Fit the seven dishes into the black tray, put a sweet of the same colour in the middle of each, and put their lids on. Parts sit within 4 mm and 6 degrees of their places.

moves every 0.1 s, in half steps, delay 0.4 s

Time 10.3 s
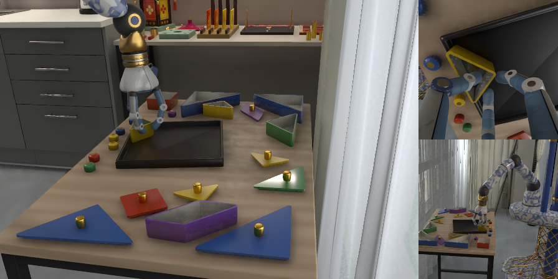C523 R456593484506600493569491428024t500480646i518510647m483510647e394480461

R520492397505494504500
R520496397503494505500
R517498398503494505500
R517500398503494503500
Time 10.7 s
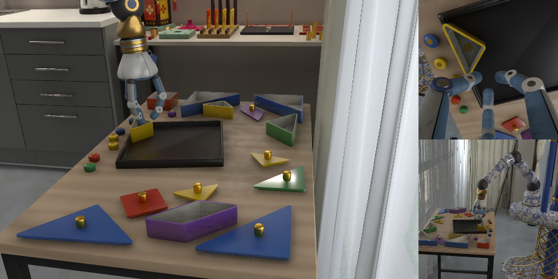C523 R457583474505600494570492429024t500480646i518510647m483510647e392474455

R519500394503496503500
R519500394503496503500
R518500396503494503500
R518500396501494504500
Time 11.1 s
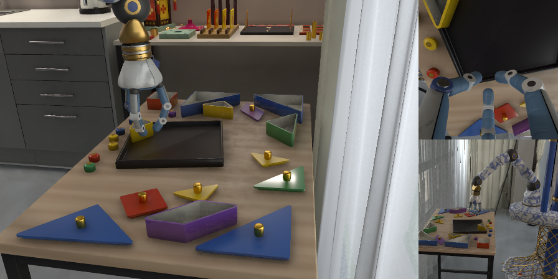C523 R461583452502600497573496432024t500480646i518510647m483510647e395472442

R518500396501494504500
R520498397503494503500
R518498396503496503500
R518500396503496503500
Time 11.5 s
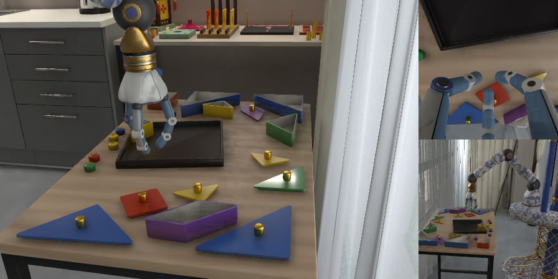C523 R466583430500600500576500435024t500480646i518510647m483510647e398473430

R517500398503494503500
R518500396501494503500
R518500396501494504500
R518500396501494504500
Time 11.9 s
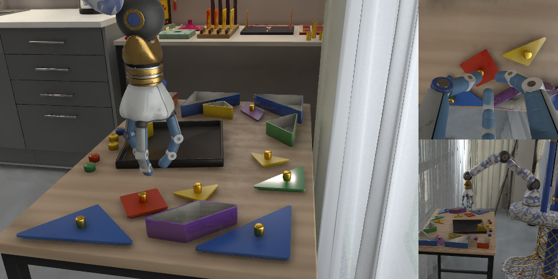C523 R469583410497600502578503438024t500480646i518510647m483510647e402477418

R517502398503496503500
R517504398503496503500
R517508406501494503500
R516514421501496503500
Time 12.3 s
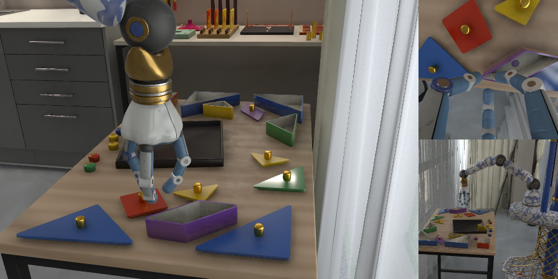C523 R474583386493600504581508442024t500480646i518510647m483510647e406486406

R510518446
R506520468500498500500
R502512488
hold
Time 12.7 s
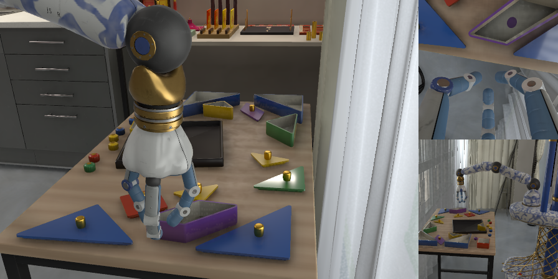C523 R478584365490599506583511445024t500480646i518510647m483510647e410502394

hold
hold
hold
hold
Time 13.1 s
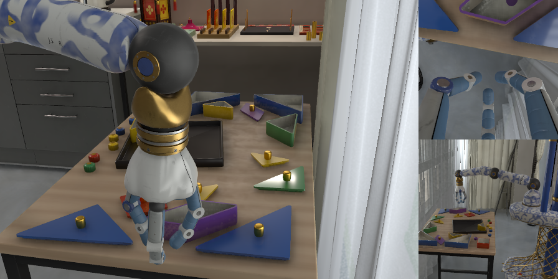C523 R479587359490599506583512446024t500480646i518510647m483510647e412515389

B502505503
B504514508
B507525513
B510535518
R502500501 B513544523
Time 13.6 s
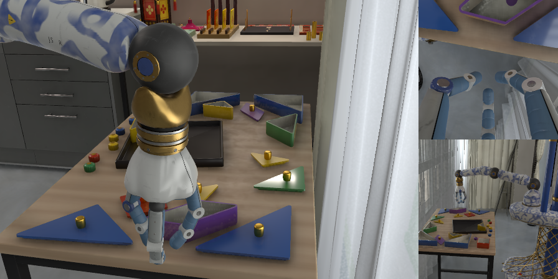C523 R479587359490599506583512446024t500480646i518510647m483510647e412514389

B514551527
B516557531
B517561533
B518564534
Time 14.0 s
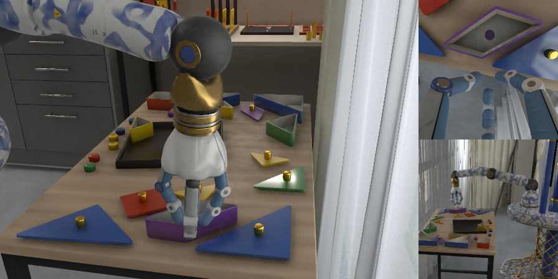C523 R491587374490599506586512450024t500480646i518510647m483510647e421514399

B518565535
B517565535
B517563533
B516558531
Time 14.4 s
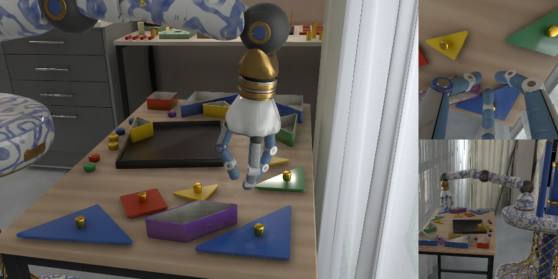C523 R514587409489599505590512458024t500480646i518510647m483510647e441515426

B515552528
B513545524
B510537519
B508527515
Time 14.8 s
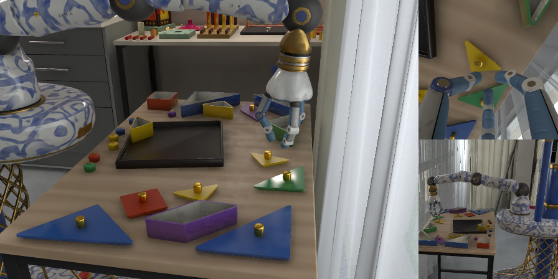C523 R535587449489599503594512467024t500480646i518510647m483510647e461515458

B505517509
B502507504
hold
hold
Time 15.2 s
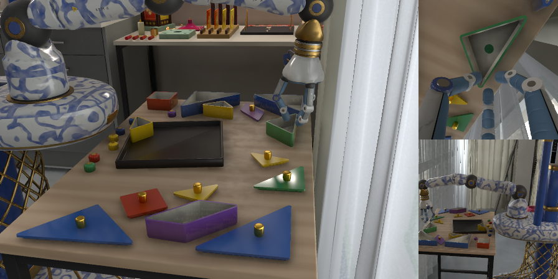C523 R547587476489599502596512474024t500480646i518510647m483510647e473515483

hold
hold
hold
R501508504t500497500i502501500m497501500
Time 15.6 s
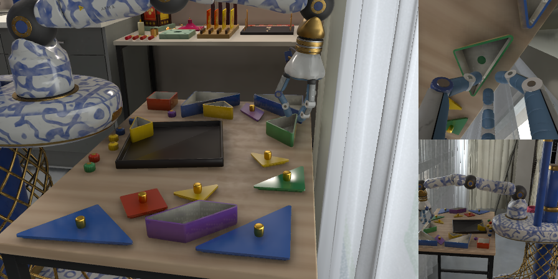C523 R549587481489599502596512475024t500480646i518510647m483510647e476515489

R503520509
R503530509
R501534504m499501500
R495528503
R492520504
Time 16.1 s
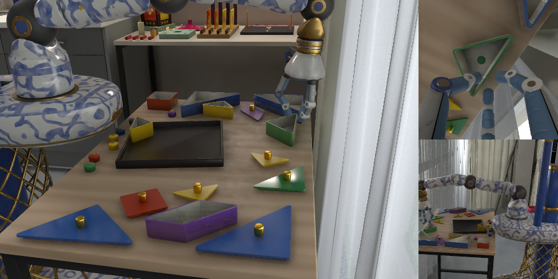C523 R549587481489599503596512475024t500480646i518510647m483510647e476515489

R495508503
hold
hold
hold
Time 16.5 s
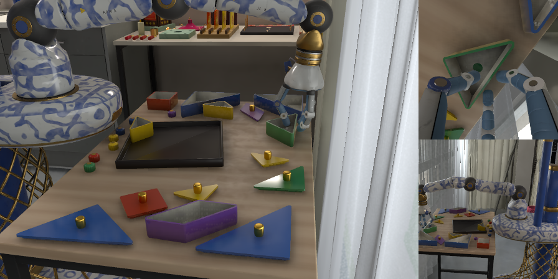C523 R549595482488599502596512475029t500478646i519511647m480511647e476518489

hold
Rt500509500i492495500m508495500
Rt500516499i491495500m510494500
Rt500516498
hold
Rt500508498i497498499m503498499
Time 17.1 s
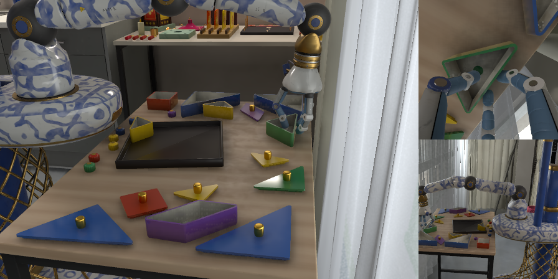C523 R548596483489599503596512475029t500478646i519511647m480511647e476516490

Rt500511496i495496498m504497498
Rt500514494i494494497m506495497
Rt500515492i492491496m507493496
Rt500515490i492488494m507490495
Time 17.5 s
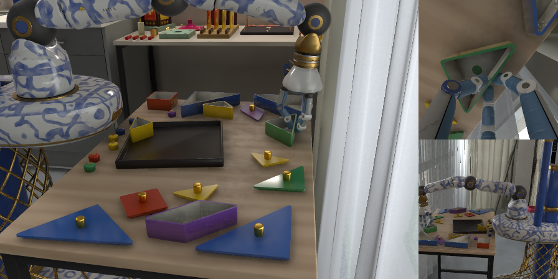C523 R548596483489599503596512475009t500491646i512508647m488507647e476516490

Ri491486493m508487494
hold
hold
R498486499
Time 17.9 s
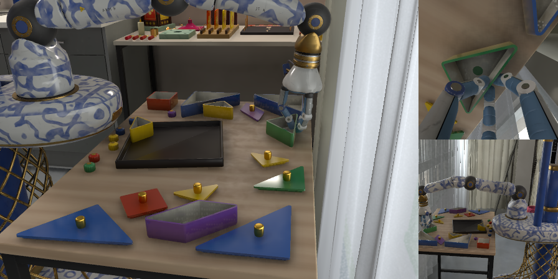C523 R548596483489599502596512475007t500495646i511509648m489509648e476516490

R492470497
R475452494502492501500
R451446488502484501500
R424456483500476500500
